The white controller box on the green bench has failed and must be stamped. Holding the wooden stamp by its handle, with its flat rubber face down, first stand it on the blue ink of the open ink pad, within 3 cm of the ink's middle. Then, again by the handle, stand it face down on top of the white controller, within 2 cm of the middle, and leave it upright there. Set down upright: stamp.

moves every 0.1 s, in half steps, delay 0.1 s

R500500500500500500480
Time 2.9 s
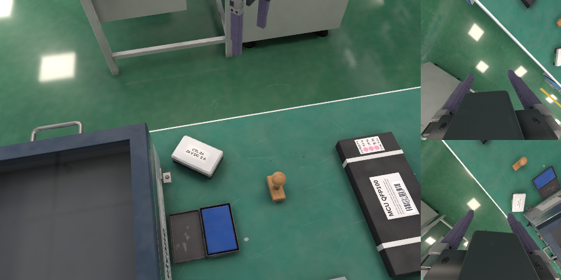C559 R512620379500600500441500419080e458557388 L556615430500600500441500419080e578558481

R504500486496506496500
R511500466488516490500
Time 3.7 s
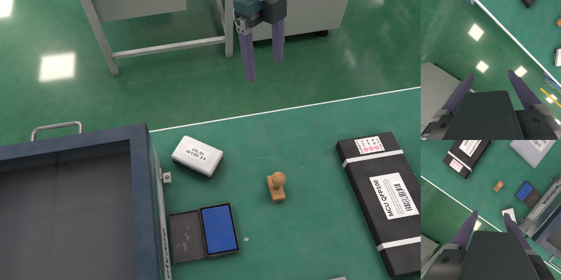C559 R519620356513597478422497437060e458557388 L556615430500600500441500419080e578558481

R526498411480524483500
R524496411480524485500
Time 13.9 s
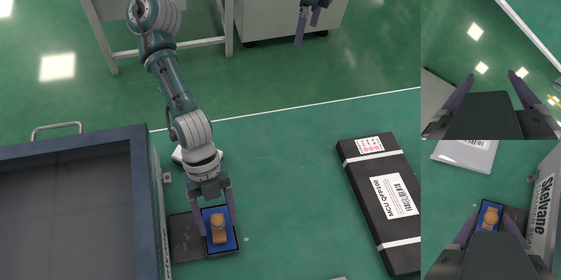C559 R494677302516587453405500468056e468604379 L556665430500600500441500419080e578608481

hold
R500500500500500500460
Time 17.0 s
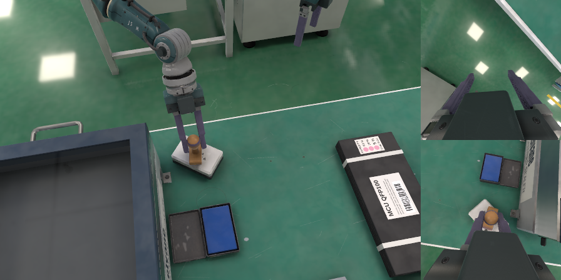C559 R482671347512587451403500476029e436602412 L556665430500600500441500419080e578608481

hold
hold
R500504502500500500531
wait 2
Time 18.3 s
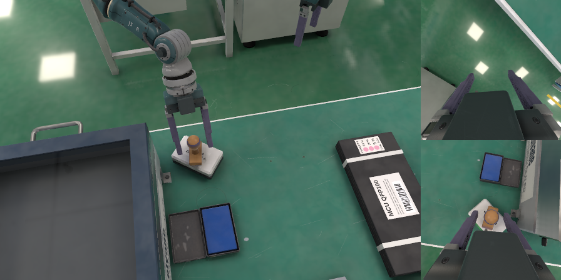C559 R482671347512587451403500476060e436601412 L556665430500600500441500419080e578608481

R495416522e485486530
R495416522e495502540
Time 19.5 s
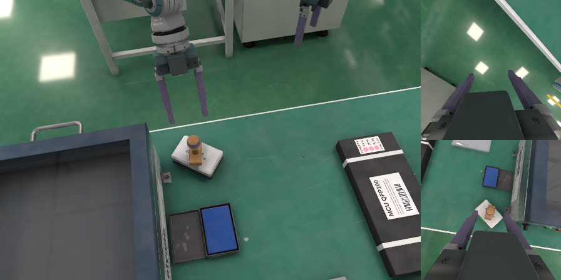C559 R480648353512587451403500476060e434600421 L556665430500600500441500419080e578608481

hold
hold
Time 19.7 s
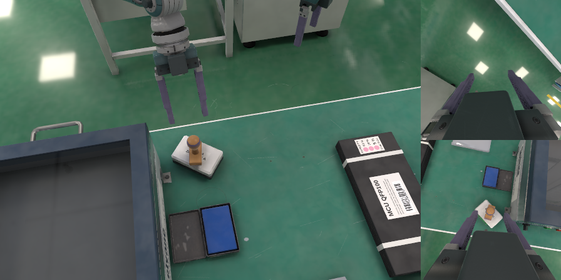C559 R480648353512587451403500476060e434600421 L556665430500600500441500419080e578608481

done
